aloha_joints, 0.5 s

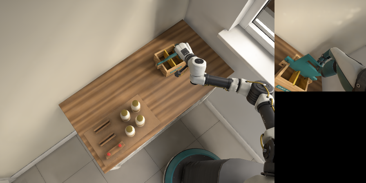R joints -6 60 86 1 -52 64, 428 -689 1024, 12 -42 -90, 67 -63 39, 2, tips 16 37 123, 22 54 126, 6 54 125, -9 40 61, -18 34 60. Torso joints 445. Base. Camera 496 -39 2170, 9 -30 -95, -97 -22 -2
[-0.109, 1.051, 1.495, 0.012, -0.908, 1.115, 0.02, 0.016, 0.037, 0.123, 0.022, 0.054, 0.126, 0.006, 0.054, 0.125, -0.009, 0.040, 0.061, -0.018, 0.034, 0.060, 0.445, 0.000, 0.000, 0.000]

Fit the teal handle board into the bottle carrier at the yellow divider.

[0.116, 0.978, 1.372, 0.183, -0.983, 0.794, 0.00, 0.019, 0.065, 0.111, 0.020, 0.041, 0.120, 0.005, 0.041, 0.118, -0.010, 0.040, 0.061, -0.017, 0.034, 0.060, 0.445, 0.000, 0.000, 0.000]
